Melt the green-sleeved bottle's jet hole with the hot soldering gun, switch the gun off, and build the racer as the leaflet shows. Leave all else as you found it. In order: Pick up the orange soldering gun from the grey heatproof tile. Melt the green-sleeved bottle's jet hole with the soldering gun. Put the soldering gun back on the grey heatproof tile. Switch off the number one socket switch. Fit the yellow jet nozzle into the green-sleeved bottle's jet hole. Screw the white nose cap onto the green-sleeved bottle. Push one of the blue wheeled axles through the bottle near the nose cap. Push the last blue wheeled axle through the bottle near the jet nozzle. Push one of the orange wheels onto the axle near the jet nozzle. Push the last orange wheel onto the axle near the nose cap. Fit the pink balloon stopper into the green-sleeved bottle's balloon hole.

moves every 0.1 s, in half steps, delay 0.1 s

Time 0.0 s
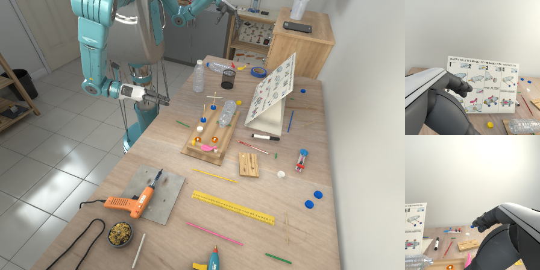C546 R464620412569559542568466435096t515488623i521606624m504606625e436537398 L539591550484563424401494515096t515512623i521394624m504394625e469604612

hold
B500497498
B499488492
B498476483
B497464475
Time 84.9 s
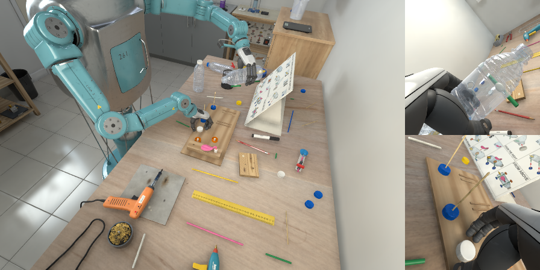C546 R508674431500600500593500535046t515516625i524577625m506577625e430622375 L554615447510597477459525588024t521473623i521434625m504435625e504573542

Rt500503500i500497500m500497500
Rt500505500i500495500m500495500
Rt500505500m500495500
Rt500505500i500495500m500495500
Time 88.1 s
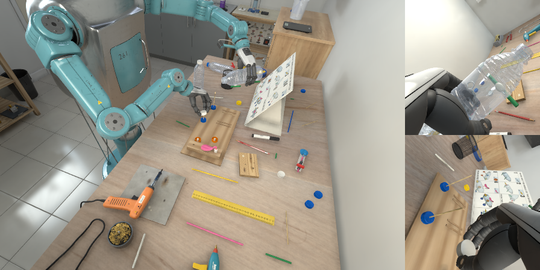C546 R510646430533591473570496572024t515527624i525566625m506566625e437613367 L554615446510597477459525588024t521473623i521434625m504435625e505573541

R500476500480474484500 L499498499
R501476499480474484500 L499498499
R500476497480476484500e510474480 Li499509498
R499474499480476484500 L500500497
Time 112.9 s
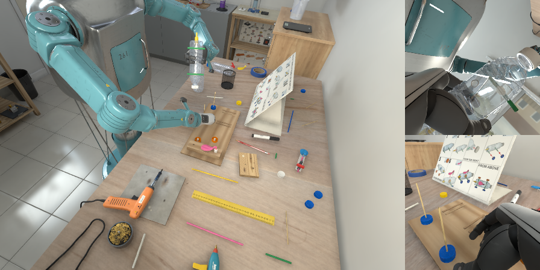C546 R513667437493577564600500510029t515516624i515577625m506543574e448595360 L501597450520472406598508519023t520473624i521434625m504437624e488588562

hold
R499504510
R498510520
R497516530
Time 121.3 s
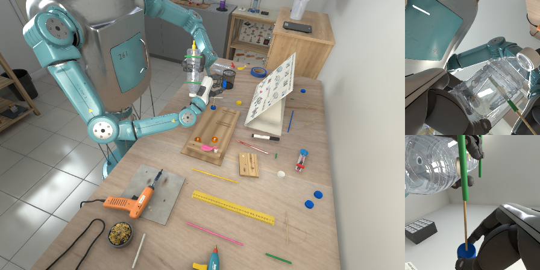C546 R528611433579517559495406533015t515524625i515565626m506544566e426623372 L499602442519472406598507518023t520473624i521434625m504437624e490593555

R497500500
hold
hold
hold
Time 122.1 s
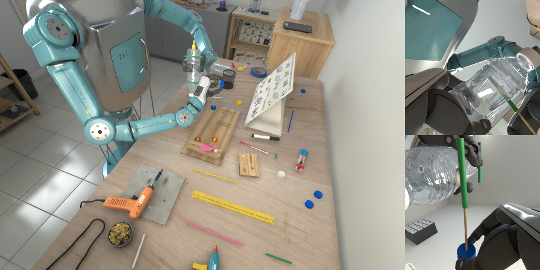C546 R524611433579517559495406533015t515524625i515565626m506544566e424624371 L499602442520472406598507518023t520473624i521434625m504437624e490593555

R449502502
R449502502
R452502502
R458502502
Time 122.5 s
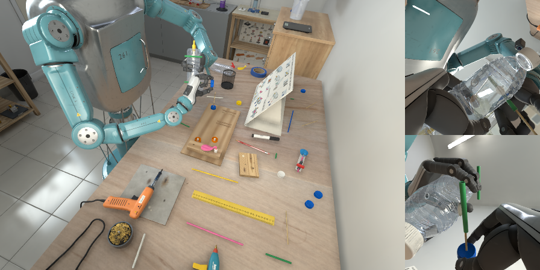C546 R514612433579518559497406534015t515524625i515565626m506544566e415626368 L499602442519472406598507518021t521471623i520434625m504437624e490593555

R466502501
R476502502
R483502501
R489502500
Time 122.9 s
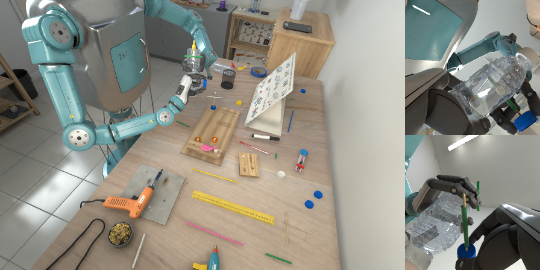C546 R508612433579518559496406533015t515524625i515565626m506544566e408627366 L499602442519472406598507518021t521471623i520434625m504437624e490593555

hold
hold
hold
Rt500503499i500497499
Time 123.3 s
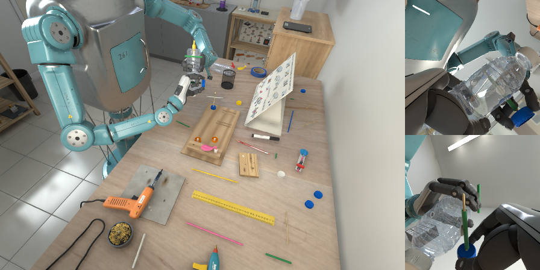C546 R506612433578518559496406533015t515524625i515565626m506544566e407627366 L499602442520472406598507518021t521471623i520434625m504437624e490593555

Rt499500500i500499500
Rt500499500i500501500
Rt500498500i500502500
Rt500498500i500502500
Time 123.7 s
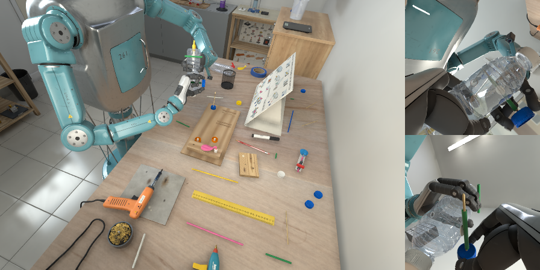C546 R506612433578518559496406533017t514523625i515566626m506544566e407627366 L499602442520472406598507518021t521471623i520434625m504437624e490593555

Rt500497500i500503500
Rt500494500i500509499m500500502
Rt501496500i500508499m500501504
Rt501499500i500505499
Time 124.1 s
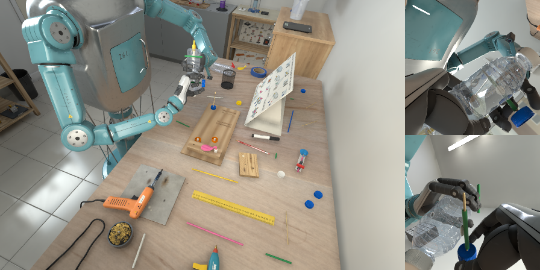C546 R506612433578518559496406533022t514520625i515570626m506544567e407627366 L499602442520472406598507518021t521471623i520434625m504437624e490593555

Rm500500505
Rt500502500m500499504
hold
R500498497m500500502
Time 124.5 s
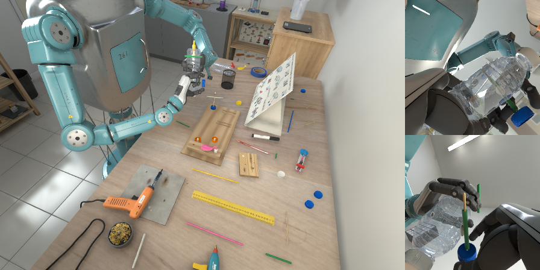C546 R506612433578518559496406533025t515519625i515575625m506544573e407627366 L499602442520472406598507518021t521471623i520434625m504437624e490593555

R501496493
R505494483
R510488468
R514486461
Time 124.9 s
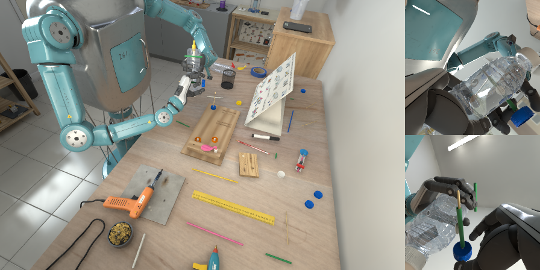C546 R507611431578518559496406533025t515519625i515575625m506544574e407626365 L499602442520472406598507518021t521471623i520434625m504437624e490593555

R511488464
R508492477
R502496489
hold
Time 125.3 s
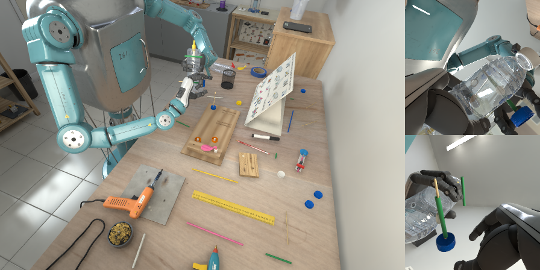C546 R509609425578518559496406533025t515519625i515575625m506544574e408623361 L499602442520472406598507518021t521471623i520434625m504437624e490593555

R500500500
hold
R503502503t500497500i500503500 L500500503t500491498
R503502506500500506500 L502498507
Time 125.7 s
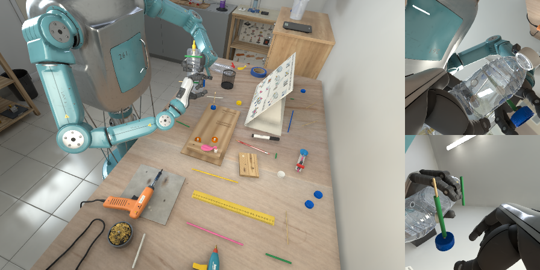C546 R509609424578518559496406533025t515519625i515575625m506544574e408623361 L499602442520472406598507518021t520471623i520434625m504437624e490593555

R505504513502502515500i500502500 L502496510503500500500e503484508
R508506518501504525500 L502494518503502500500
R511508524501504531500 L502492524503502500500
R512508525503504532500 L501492525504502498500
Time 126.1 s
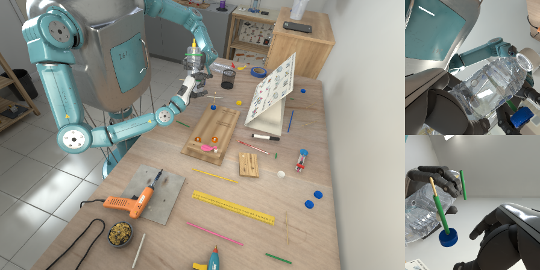C546 R511610427576528558509406533029t515517625i515577625m506544574e409623360 L499601445519473406598506518021t520471623i520434625m504437624e490590557

R514510526504504534500 L503492527504502498500
R514510526503504535500 L504492528503502500500
R514510526503504535500 L504492528503502500500
R514510526503504535500 L503492527504504498500
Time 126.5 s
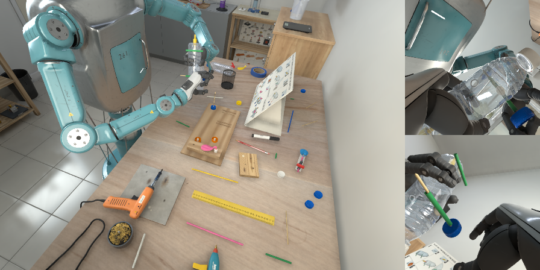C546 R513613433569545557534411530029t515516625i515577625m506544574e414619357 L499599450518476405598505517021t520471623i520434625m504437624e489587562

R514510526503504535500 L501492528
R514510526503502535500 L504492528503502500500
R514510526503502535500 L503492527503502500500
R515510525501504534500 L503492527504502498500
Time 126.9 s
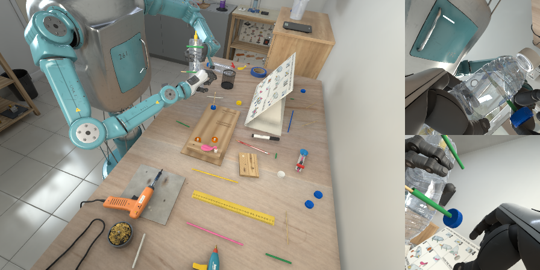C546 R516616439556560557556422527029t515516625i515577625m506544574e423613354 L500598456516478404599504515021t520471623i520434625m504437624e487583565

R514512526501504534500 L501492528
R514512526503504535500 L504492528503502500500
R515520528504506534500 L503492527503504500500
R515534528504506534500e541484521 L503492527504504498500
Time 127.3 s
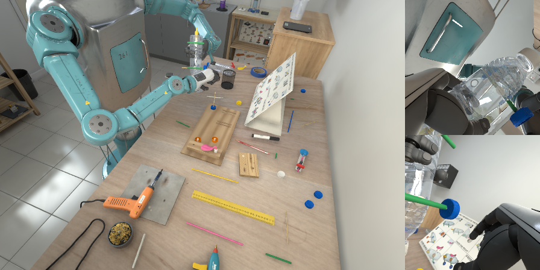C546 R518619444541572556575438523029t515516625i515577625m506544574e433607355 L500596462514480403599504514021t520471623i520434625m504437624e484580569

R515548530504508534500e535494530 L501496528504502498500
R517560532506510532500e527508539 L503498527506502500500
R517568535508510532500 L501500528506504500500
R517572535508510532500 L500500530504504498500
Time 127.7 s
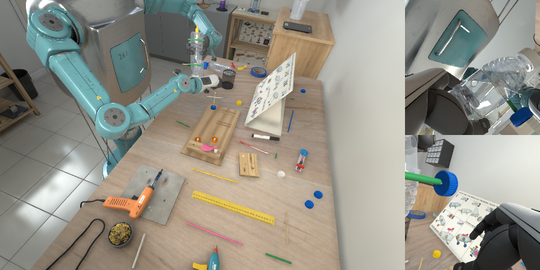C546 R521628450528577557588455517029t515516625i515577625m506544574e441606362 L501595468512483402599503512021t520471623i520434625m504437624e482577572

R517572535508510532500 L501500528504502498500
R516572533508510532500 L503500527506502500500
R516572533508512532500 L501500528506504500500
R516574533507512531500 L500500530504504498500
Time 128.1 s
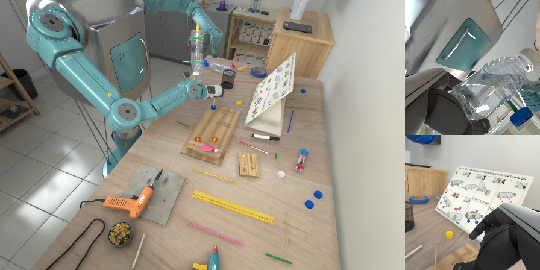C546 R524646459511578561598480507029t515516625i515577625m506544574e445609372 L501596474510488401600501510021t520471623i520434625m504437624e479574575

R514574529505510527500 L501500528504504498500
R511576521504506520500e519502547 L504500525506504500500
R508568512502504513500 L502500521
R504550504 L502498515503502500500
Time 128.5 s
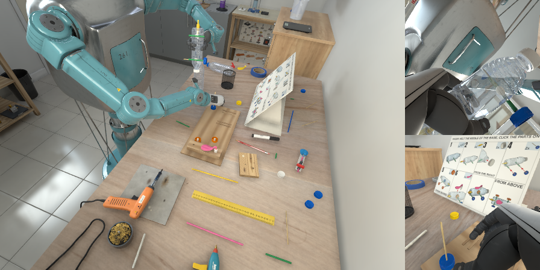C546 R526662464501577564600498501029t515516625i515577625m506544574e449610384 L501596480507491401600501507021t520471623i520434625m504437624e477572577

R500530503 L500498508
R500512500500500500500 L499500501501500499500
hold
L500500500
